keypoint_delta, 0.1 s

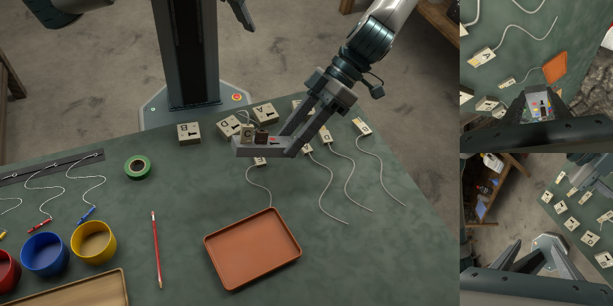R 62 489 753, 27 87 42, -48 50 -72, 80. L 117 645 497, -58 69 -44, 18 -41 -89, 54. Camera 770, 0 81 59, 100 1 0

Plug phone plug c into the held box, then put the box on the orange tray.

R500500500 L482501448522528513508503497
